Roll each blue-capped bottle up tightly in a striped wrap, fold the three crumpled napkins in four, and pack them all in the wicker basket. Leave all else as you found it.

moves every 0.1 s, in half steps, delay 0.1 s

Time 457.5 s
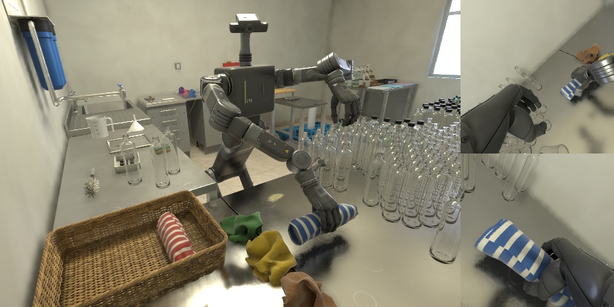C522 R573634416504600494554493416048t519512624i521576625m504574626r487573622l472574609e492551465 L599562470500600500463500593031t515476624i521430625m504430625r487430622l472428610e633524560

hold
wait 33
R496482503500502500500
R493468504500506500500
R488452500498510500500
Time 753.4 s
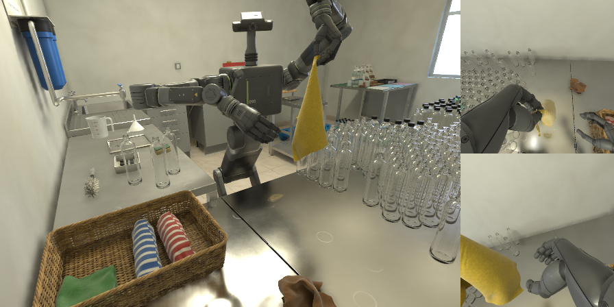C522 R532557439580557517520502402047t515516624i521577625m504578625r487578621l473580609e416533486 L569507457453587486420464549000t515452621i522445626m504447624r488451622l473449609e614479540

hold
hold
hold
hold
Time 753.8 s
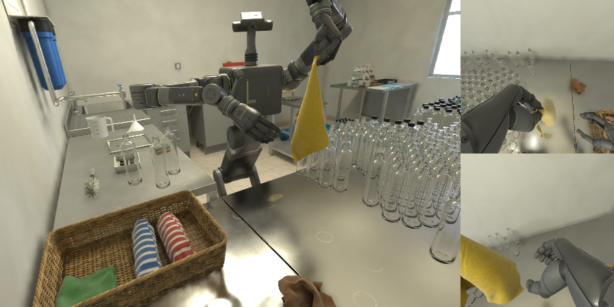C522 R532557439580557517520502402047t515516624i521577625m504578625r487578621l473580609e416533486 L569507457453587486420464549000t515452621i522445626m504447624r488451622l473449609e614479540

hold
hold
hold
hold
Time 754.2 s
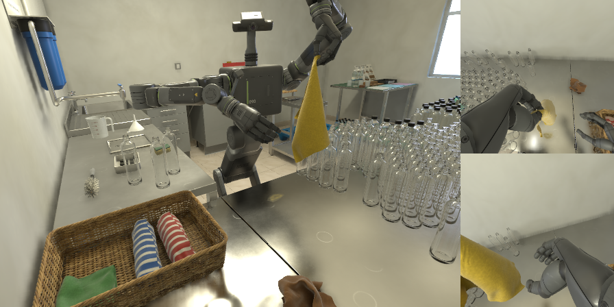C522 R532557439580557517520502402047t515516624i521577625m504578625r487578621l473580609e416533486 L569507457453587486420464549000t515452621i522445626m504447624r488451622l473449609e614479540

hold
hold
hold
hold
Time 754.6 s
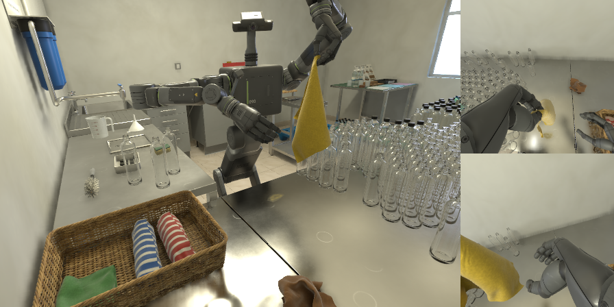C522 R532557439580557517520502402047t515516624i521577625m504578625r487578621l473580609e416533486 L569507457453587486420464549000t515452621i522445626m504447624r488451622l473449609e614479540

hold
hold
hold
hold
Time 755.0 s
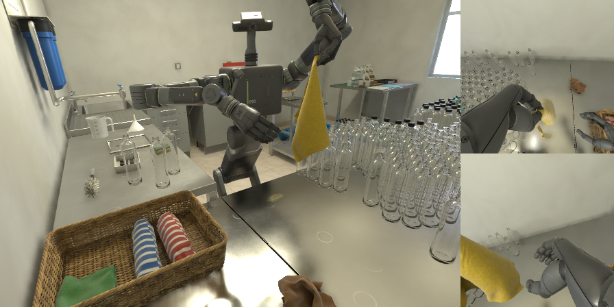C522 R532557439580557517520502402047t515516624i521577625m504578625r487578621l473580609e416533486 L569507457453587486420464549000t515452621i522445626m504447624r488451622l473449609e614479540

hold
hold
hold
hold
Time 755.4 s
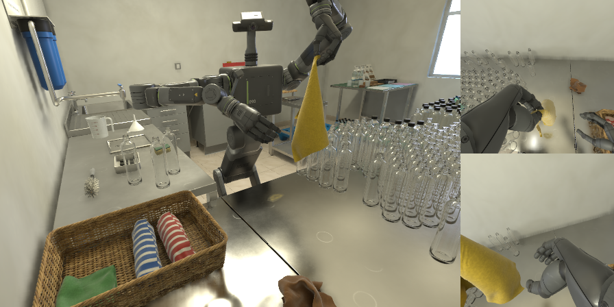C522 R532557439580557517520502402047t515516624i521577625m504578625r487578621l473580609e416533486 L569507457453587486420464549000t515452621i522445626m504447624r488451622l473449609e614479540

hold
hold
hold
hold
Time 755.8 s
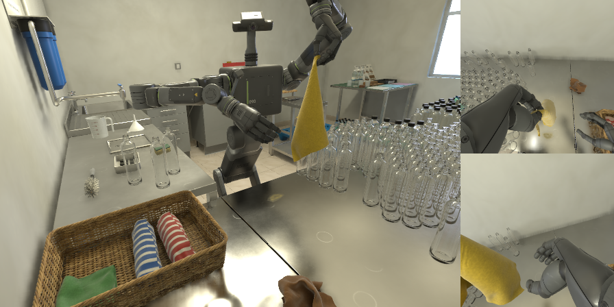C522 R532557439580557517520502402047t515516624i521577625m504578625r487578621l473580609e416533486 L569507457453587486420464549000t515452621i522445626m504447624r488451622l473449609e614479540

L501498504500498500500
L502498502498494500500
L504498499498490500500
L504498497498484500500
L505498497498480500500
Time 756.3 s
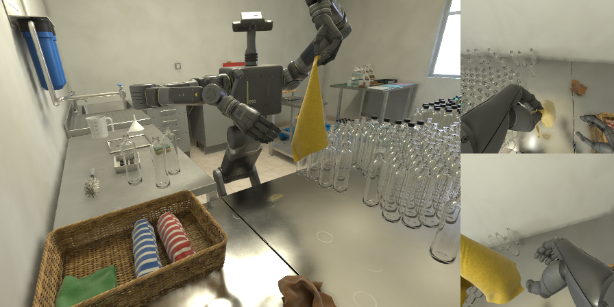C522 R532557439580557517520502402047t515516624i521577625m504578625r487578621l473580609e416533486 L569507457453587483418465545000t515452621i522445626m504447624r488451622l473449609e614479540

L505498495498476502500e482488500
L507498493496472503500
L504496491496472503500
L507498493496470503500
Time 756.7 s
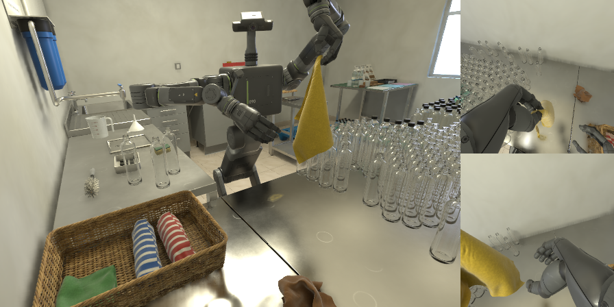C522 R532557439580557517520502402047t515516624i521577625m504578625r487578621l473580609e416533486 L570507454456586474412464531000t515452621i522445626m504447624r488451622l473449609e611477540

L505498493498472502500
L507498493498470502500
L506498491498470500500
L504498491496472501500
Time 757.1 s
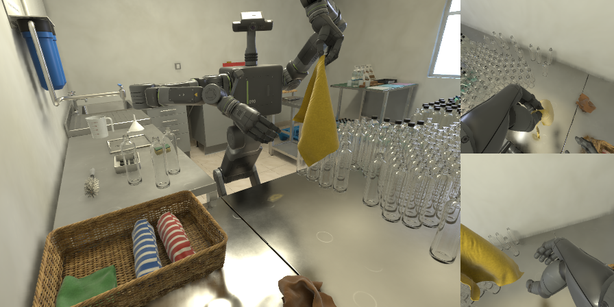C522 R532557439580557517520502402047t515516624i521577625m504578625r487578621l473580609e416533486 L571507452461585465408463513000t515452621i522445626m504447624r488451622l473449609e607476538

L505498493496472503500
L505498493496472503500t503479489
L507498493496470503500
L504500491496472503500
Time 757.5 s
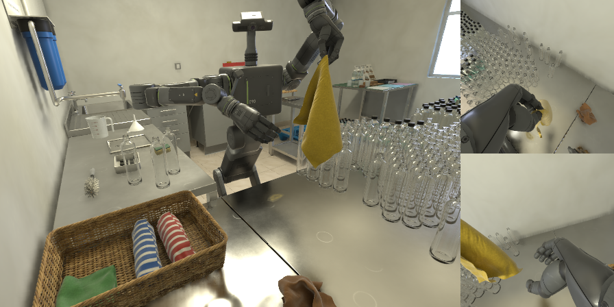C522 R532557439580557517520502402047t515516624i521577625m504578625r487578621l473580609e416533486 L572507449467584456408462496000t515452621i522444626m504447624r488451622l473449609e603476536

L504500491498474502500e469498490
L503498493498476502500e469500490
L503496495498480500500
L504498499498486500500
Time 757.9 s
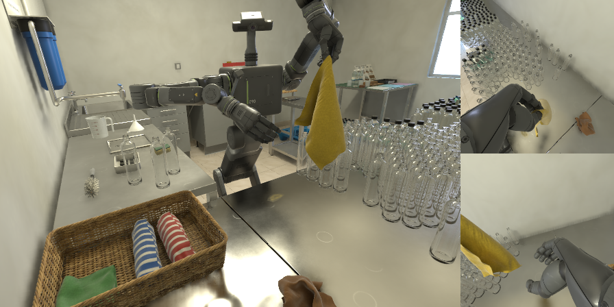C522 R532557439580557517520502402047t515516624i521577625m504578625r487578621l473580609e416533486 L573507446475582449410460480000t515452621i522444626m504447624r488451622l473449609e598476534

hold
hold
hold
hold
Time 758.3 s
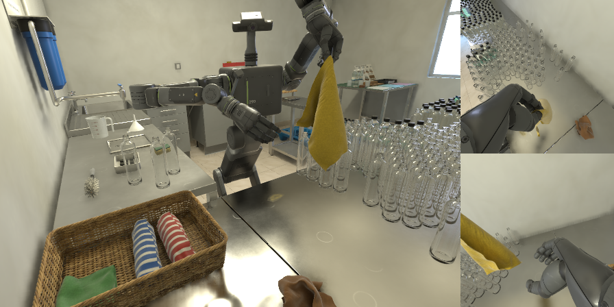C522 R532557439580557517520502402047t515516624i521577625m504578625r487578621l473580609e416533486 L573507446477582448411460476000t515451621i522444626m504447624r488451622l473449609e596477533

hold
hold
hold
hold
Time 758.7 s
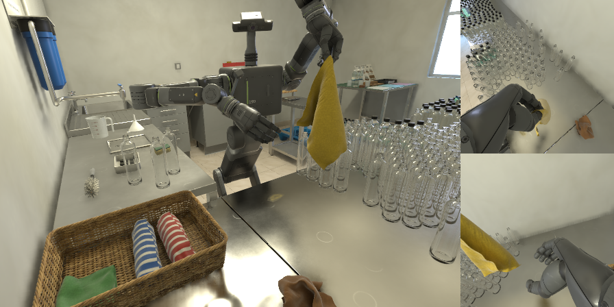C522 R532557439580557517520502402047t515516624i521577625m504578625r487578621l473580609e416533486 L573507446477582448411460476000t515452621i522444626m504447624r488451622l473449609e596477533

hold
hold
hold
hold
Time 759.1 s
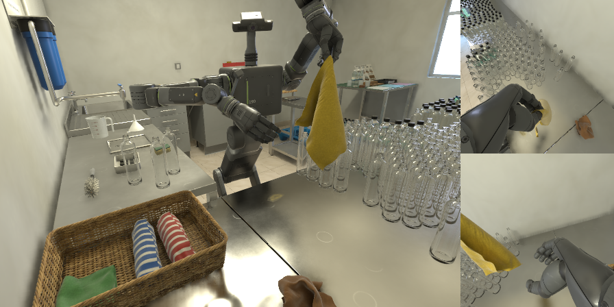C522 R532557439580557517520502402047t515516624i521577625m504578625r487578621l473580609e416533486 L573507446477582448411460476000t515452621i522444626m504447624r488451622l473449609e596477533

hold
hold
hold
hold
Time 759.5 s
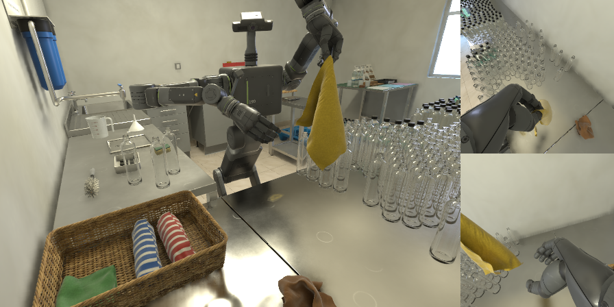C522 R532557439580557517520502402047t515516624i521577625m504578625r487578621l473580609e416533486 L573507446477582448411460476000t515452621i522444626m504447624r488451622l473449609e596477533

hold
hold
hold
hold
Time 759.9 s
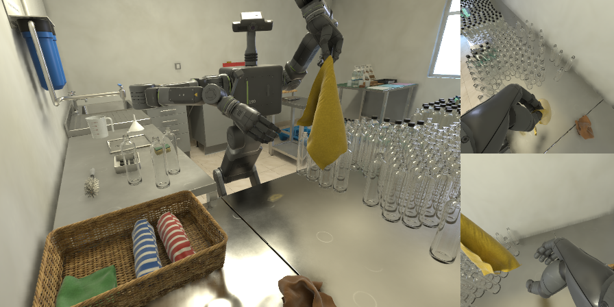C522 R532557439580557517520502402047t515516624i521577625m504578625r487578621l473580609e416533486 L573507446477582448411460476000t515452621i522444626m504447624r488451622l473449609e596477533

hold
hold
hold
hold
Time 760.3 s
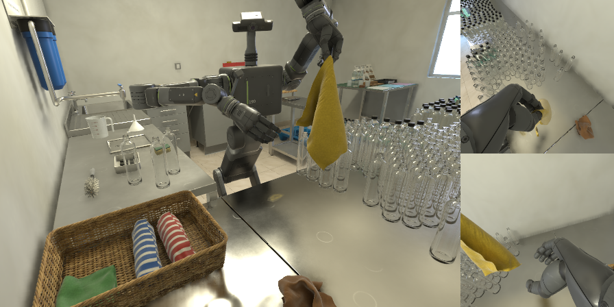C522 R532557439580557517520502402047t515516624i521577625m504578625r487578621l473580609e416533486 L573507446477582448411460476000t515452621i522444626m504447624r488451622l473449609e596477533

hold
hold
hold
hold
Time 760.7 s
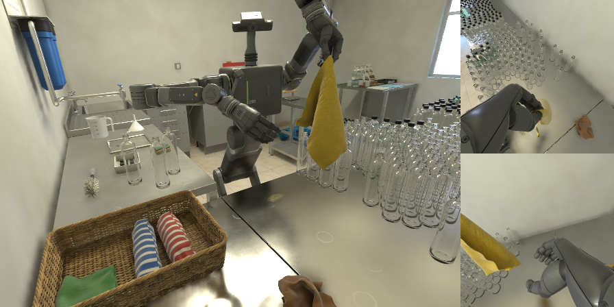C522 R532557439580557517520502402047t515516624i521577625m504578625r487578621l473580609e416533486 L573507446477582448411460476000t515452621i522444626m504447624r488451622l473449609e596477533

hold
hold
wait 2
R505494505499500494500m500499500
R508490509500498490500t501502500r500499500l500499500
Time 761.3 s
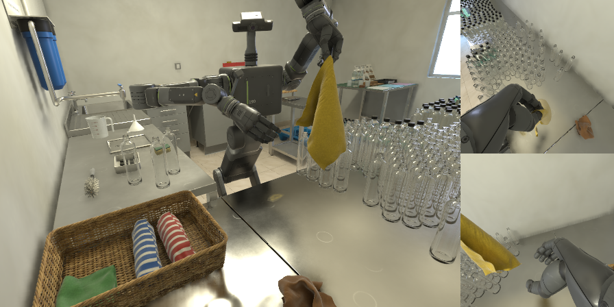C522 R532557439580557517520502402047t515516624i521577625m504578625r487578621l473580609e416533486 L573507446477582448411460476000t515452621i522444626m504447624r488451622l473449609e596477533

R513484514499494484500i500499500m500498500
R518480517500492480500t500503500i500498500m500497500r500498500l500498500
R524478520501490475500t500503500m500499500r500498500
R529478521501490475500t500509499i500496500m500498500r500497500l500497500
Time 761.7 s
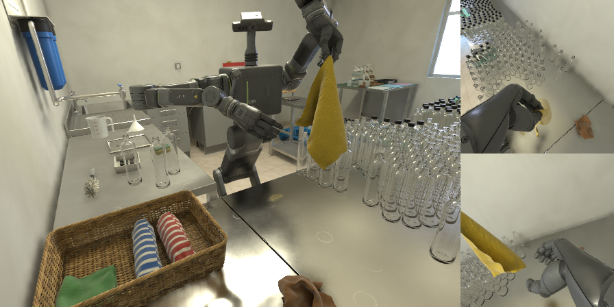C522 R534554441585549520523500403044t515518624i521577625m504576625r487577621l473579609e416534487 L573507446477582448411460476000t515452621i522444626m504447624r488451622l473449609e596477533

R533482522499492476500t500501500i499500500m500499500
R535486522500492478500t500506499i500496500m500497499r500497500l500497500
R537488521501494484500t500499500i500498500m500498500l500499500
R538490519500496490500t500503500m500499500l500498500
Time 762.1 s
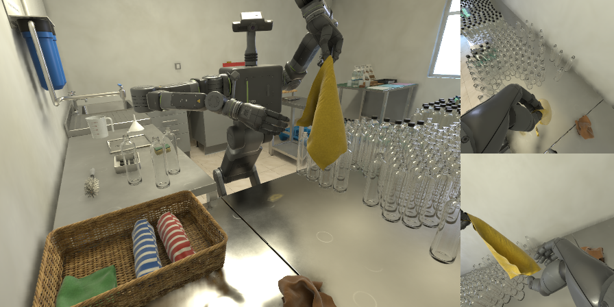C522 R540551445590534525528496404036t515523624i521574625m504574625r487574622l473576609e418536485 L573507446477582448411460476000t515452621i522444626m504447624r488451622l473449609e596477533

R540496518t501509498i500496499m500497499
R540502518t500501500i500499500m500499500
R540506516t500496501e526522478
R540508514e528520478 Le501506494
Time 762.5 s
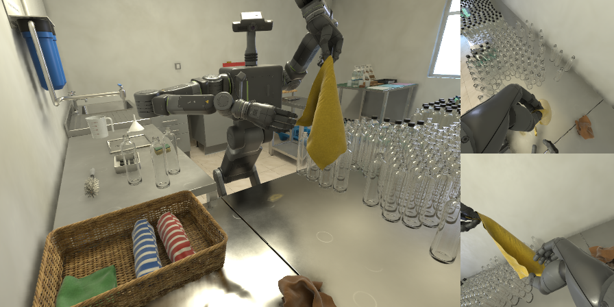C522 R548550448591530527530495405027t516529623i521570625m504571625r487572621l473574609e422540480 L573507446477582448411460476000t515452621i522444626m504447624r488451622l473449609e596477533

R537510513e527520480
R533512512
R524510509
R518508507
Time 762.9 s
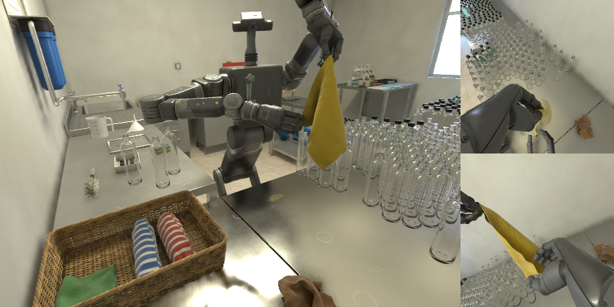C522 R555552450591530527530495405034t515523625i521571625m504572625r487572621l473574609e428544476 L573507446477582448411460476000t515452621i522444626m504447624r488451622l473449609e597477533

hold
hold
R501498504
hold
hold
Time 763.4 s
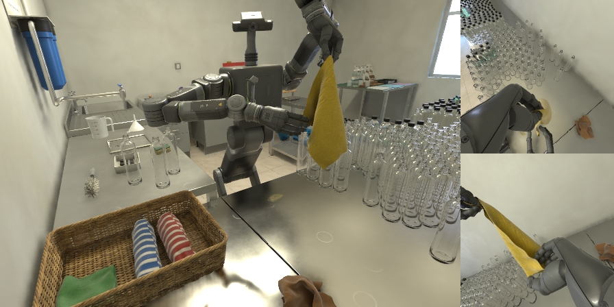C522 R557554450591530527530495405034t515523625i521571625m504572625r487572621l473574609e430546475 L573507446477582448411460476000t515451621i522444626m504447624r488451622l473449609e597477533

hold
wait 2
Rt500502500i500499500m500499500r500499500l499499500
Rt500506500i500496500m500495500r500495500l499496500
Rl500495500
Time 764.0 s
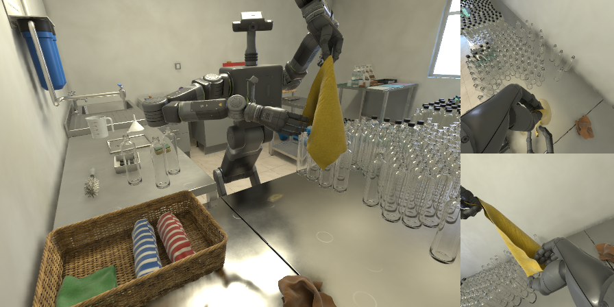C522 R558554450591530527530495405033t515523625i521571625m504571625r487572621l473573609e430546475 L573507446477582448411460476000t515452621i522444626m504447624r488451622l473449609e597477533

Rt500505500i500496500m500495500r500495500l500495500
Rt500505500i500496500m500495500r500495500l500495500
Ri500496500m500495500r500495500l500495500
Rt500505500i500495500m500495500r500495500l500494500
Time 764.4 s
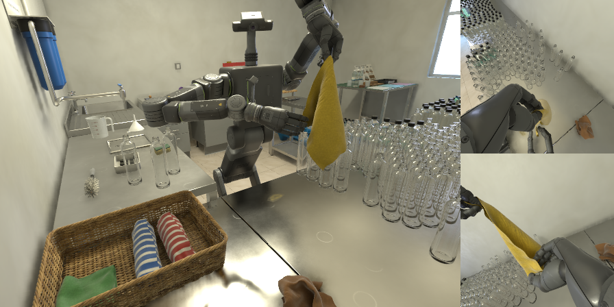C522 R558554451591530527530495405021t515530625i521566625m504565625r488566622l472567609e430546475 L573507446477582448411460476000t515452621i522444626m504447624r488451622l473449609e597477533

Rt499505500i500495500m500495500r500495500l500494500
Rt499505500i500495500m500495500r500495500l500494500
Rt500505500i500495500m500495500r500495500l500494500
Rt500505500i500495500m500495500r500495500l500494500
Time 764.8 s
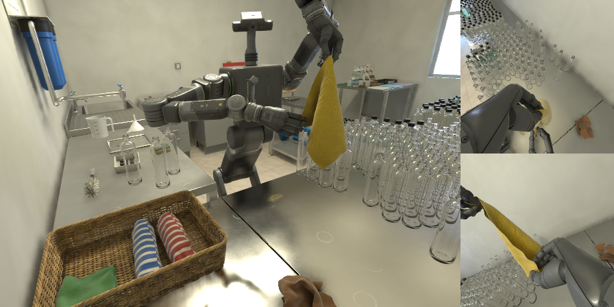C522 R558554450591530527530495405008t515536625i521560625m504559625r487559622l472560609e430546475 L573507446477582448411460476000t515451621i522444626m504447624r488451622l473449609e597477533

Rt500505500i500495500m500495500r500495500l500494500
Rt500506500i500495500m500495500r500495500l500494500
Rt500506500i500494500m500495500r500495500l500495500
Rt500507499i500493499m500494499r500495500
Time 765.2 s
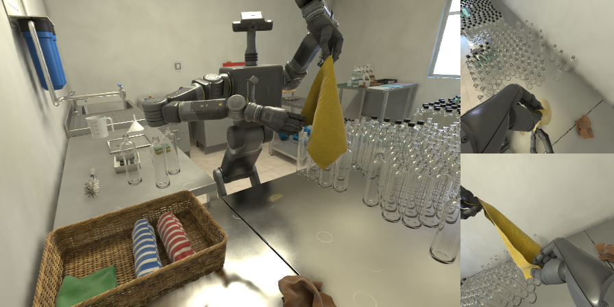C522 R558554450591530527530495405000t515540625i521555626m504553626r487553622l472552610e430546475 L573507446477582448411460476000t515452621i522444626m504447624r488451622l473449609e597477533

Rt500504498m500496499r500496500
Rt501517495i499489496m501493497
Rt503529489i498484494m501491496
Rt505540482i497479491m501488494
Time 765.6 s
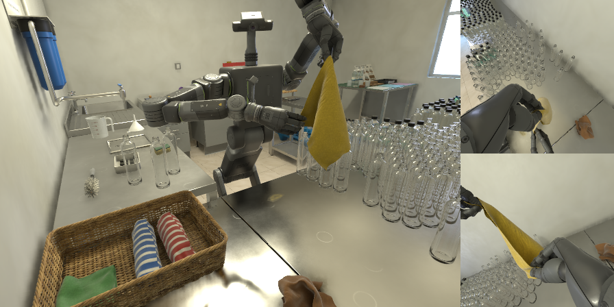C522 R558554450591530527530495405000t514539626i522552626m504550626r487548622l472549610e430546475 L573507446477582448411460476000t515452621i522444626m504447624r488451622l473449609e597477533

hold
hold
hold
hold
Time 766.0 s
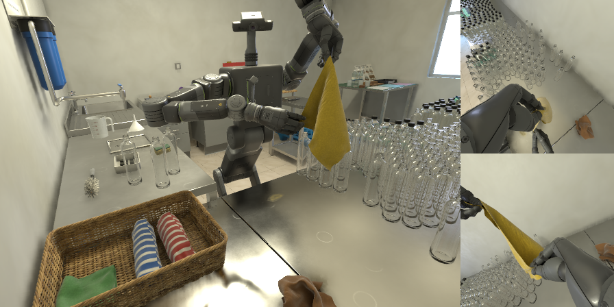C522 R558554450591530527530495405000t513543625i522549625m501550626r487547622l472549610e430546475 L573507446477582448411460476000t515452621i522444626m504447624r488451622l473449609e597477533

hold
hold
hold
hold
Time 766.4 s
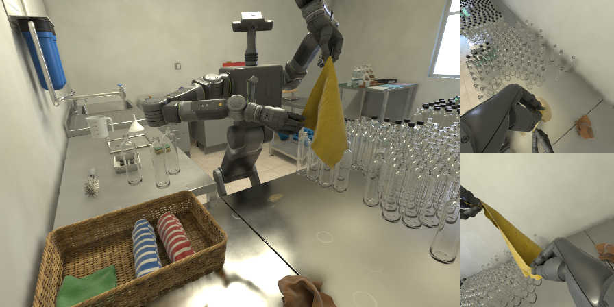C522 R558554450591530527530495405000t513543625i522549625m501550626r487547622l472549610e430546475 L573507446477582448411460476000t515452621i522444626m504447624r488451622l473449609e597477533

hold
hold
hold
hold
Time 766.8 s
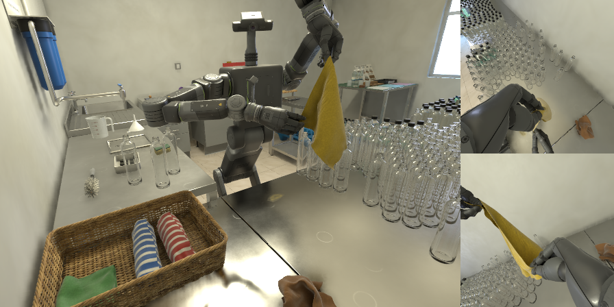C522 R558554450591530527530495405000t513543625i522549625m501550626r487547622l472549610e430546475 L573507446477582448411460476000t515452621i522444626m504447624r488451622l473449609e597477533

hold
hold
R500498500 L501498504502504500500
R498498498501502504500 L501500504502510500500
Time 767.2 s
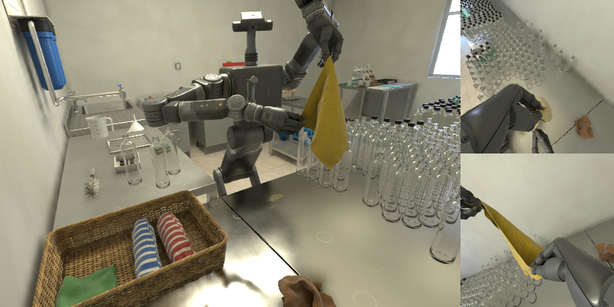C522 R558554450591530527530495405000t513543625i522549625m501550626r487547622l472549610e430546475 L573507446477582448411460476000t515452621i522444626m504447624r488451622l473449609e597477533

R495498495499504506500 L503504505504518497500
R493498493500504508500 L505506505504524497500
R492500489500504510500 L505508505505528497500
R491500486498506513500 L505510505505532497500
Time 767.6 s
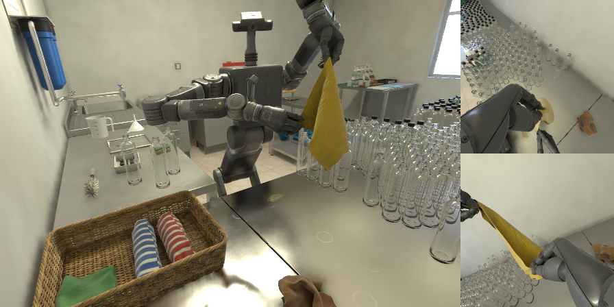C522 R556554449591533525528496404000t513544625i522549625m501550626r487547622l472549610e430545475 L573508446473584453409462485000t515451621i522444626m504447624r488451622l473449609e599478533

R491502486499506515500 L505514505505534497500
R491502486499504515500 L505516505505534497500
R491502486497504515500 L505518505505532495500
R489504486497504515500 L507520505505532495500
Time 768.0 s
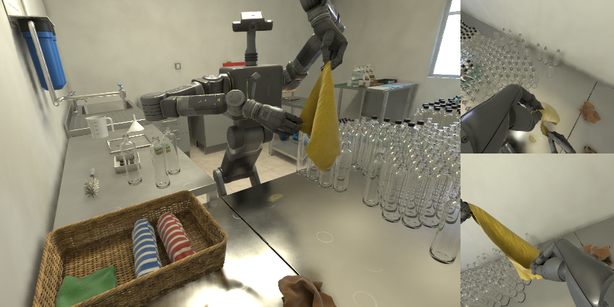C522 R554555446588542522525498403000t513544625i522549625m501550626r487547622l472549610e429541475 L574511447465586463407464505000t515451621i522444626m504447624r488451622l473449609e604480533

R489504486495502517500 L507522503505534497500e523510502
R491504486495502517500 L507524503504534497500
R493504485495500517500 L507524503503534495500
R491506484495500517500 L509526504503534495500
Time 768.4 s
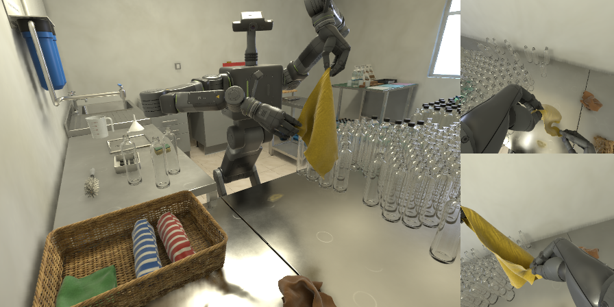C522 R552556442583552519524498403000t513544625i522549625m501550626r487547622l472549610e430538474 L574516447460588475409466525000t516451621i522444626m504447624r488451622l473449609e609482534

R488506482495498517500e502480498 L509528502503534495500
R489506484493498518500e502480498 L509530502503532495500
R489508484494496520500 L508534500502532491500
R489508484492496520500 L510534500502532489500
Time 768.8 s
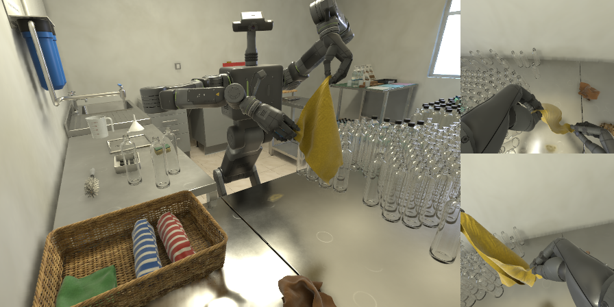C522 R549559438577562518525498403000t513544625i522549625m501550626r487547622l472549610e430534474 L576522448459590487416469545000t516451621i522444626m504447624r488451622l473449609e614486533

R490510482492494522500 L510536500502532489500
R491512484492494522500 L510538500502532489500
R493512483492494522500 L512540498500532488500
R491512486492494522500 L514542497499532486500e512514498
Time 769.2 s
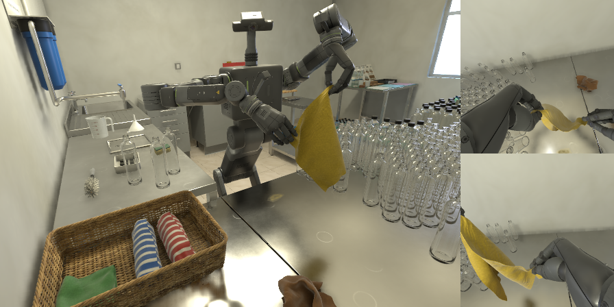C522 R547562434566573517529497404000t513545625i522549625m501550626r487547622l472549610e432532473 L578530447464593497426474562000t516451621i522445626m504447624r488451622l473449609e618490532

R493514485491492524500 L512542498499530486500
R493514487491492524500 L512544500499530486500
R495514487489492527500 L512550500497530486500
R498516488489492527500 L514552497495530487500
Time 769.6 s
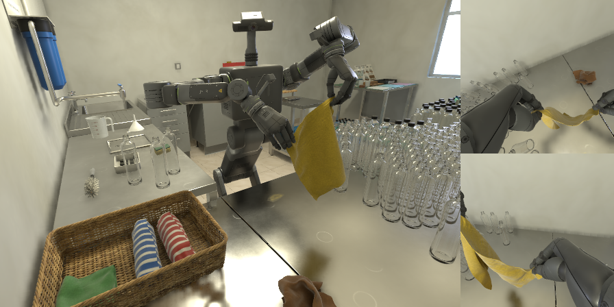C522 R544565430553584516534496406000t513545625i522549625m501550626r487547622l472549610e435530471 L580539447474596504439480577000t516451621i522445626m504447624r488451622l473449609e621493532

R500516490489492529500 L514558497495532487500
R500518492489492529500 L513562495493532487500
R503518493489488527500e530484486 L513566495491530487500e520530498
R503522493488486529500 L511572496491530487500e520530500
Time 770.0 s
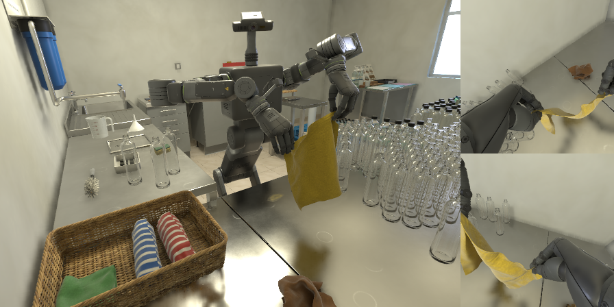C522 R543569427535593512540497408000t513545625i522549625m501550626r487547622l472549610e440528468 L583551445484599506456488589000t515451621i522445626m504446624r488451622l473449609e625499531

R503520495488484529500 L513574495492528489500e518534496
R504520497487484527500 L513574495494526489500
R506518499486484523500 L511570496494524491500
R506518499488486523500 L509562496494522491500
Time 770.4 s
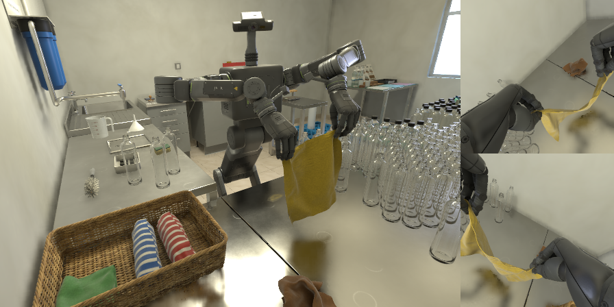C522 R543574425516599507550498413000t513546625i522549625m501551627r487547622l472549610e447526466 L586566443493600503474495596000t515451621i522445626m504446624r488451622l473449609e629506531

R504514499491488518500 L509550496494518493500
R502508502495492513500 L508534498495512495500
L504518501
R503498504498498502500
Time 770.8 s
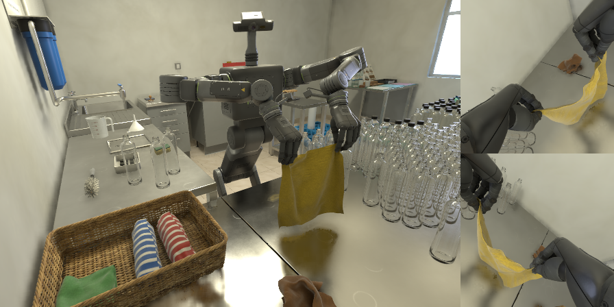C522 R543578424502600502557500418000t513546625i522549625m501551627r487547622l472549610e451525464 L588577442498600500486500599000t515451621i522445626m504446624r488451622l473449609e631512530

hold
hold
R500498502 L500498502
hold
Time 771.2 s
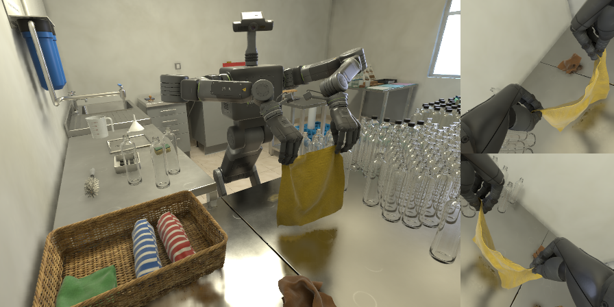C522 R543578424501600501558500419000t513546625i522549625m501551627r487547622l472549610e451525464 L588578442498600500487500599000t515451621i522445626m504446624r488451622l473449609e631513530

hold
hold
hold
hold
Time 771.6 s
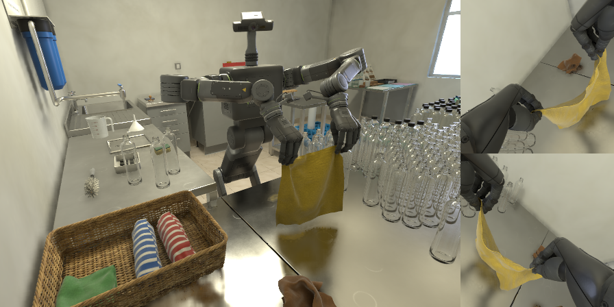C522 R543578424501600501558500419000t513546625i522549625m501551627r487547622l472549610e451525464 L588578442498600500487500599000t515451621i522445626m504446624r488451622l473449609e631513530

hold
hold
hold
hold
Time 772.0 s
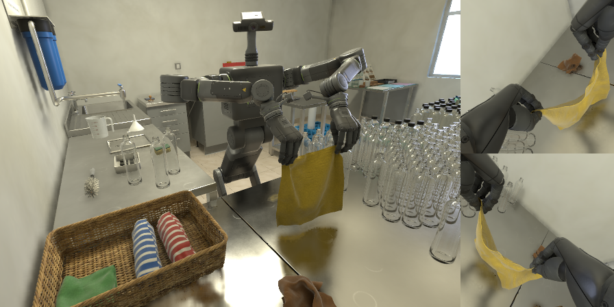C522 R543578424501600501558500419000t513546625i522549625m501551627r487547622l472549610e451525464 L588578442498600500487500599000t515451621i522445626m504446624r488451622l473449609e631513530

hold
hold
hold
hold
